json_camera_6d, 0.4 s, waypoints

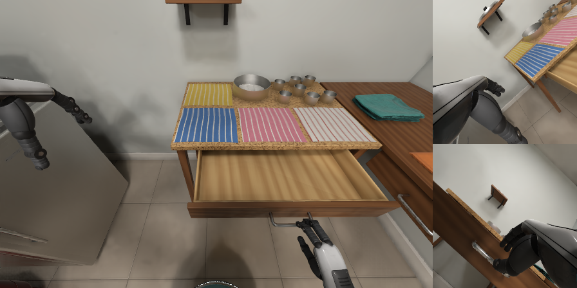R 231 241 409, -5 -12 99, -5 -99 -12, 28, tips 15 25 124, 21 68 125, 4 68 125. L -285 -13 286, 0 68 73, 0 73 -68, 96, tips 15 12 123, 21 -106 124, 4 -106 125. Base. Head 0 47. Camera 1202, 0 -68 -73
{"right": {"position": [0.231, 0.241, 0.409], "rotation": [-0.998, 0.051, -0.042, -0.045, -0.992, -0.120], "gripper": 0.028, "thumb": [0.015, 0.025, 0.124], "index": [0.021, 0.068, 0.125], "middle": [0.004, 0.068, 0.125]}, "left": {"position": [-0.285, -0.013, 0.286], "rotation": [1.000, 0.000, 0.000, 0.000, 0.729, -0.684], "gripper": 0.096, "thumb": [0.015, 0.012, 0.123], "index": [0.021, -0.106, 0.124], "middle": [0.004, -0.106, 0.125]}, "base": [0.000, 0.000, 0.000], "head": [0.000, 0.819]}

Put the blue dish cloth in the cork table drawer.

{"right": {"position": [0.245, 0.217, 0.394], "rotation": [-0.958, 0.208, -0.197, -0.183, -0.974, -0.137], "gripper": 0.030, "thumb": [0.015, 0.025, 0.124], "index": [0.021, 0.069, 0.125], "middle": [0.004, 0.069, 0.125]}, "left": {"position": [-0.270, -0.025, 0.323], "rotation": [1.000, 0.000, 0.000, 0.000, 0.731, -0.683], "gripper": 0.080, "thumb": [0.015, 0.000, 0.126], "index": [0.021, -0.097, 0.127], "middle": [0.004, -0.099, 0.126]}, "base": [0.000, 0.000, 0.000], "head": [0.000, 0.822]}
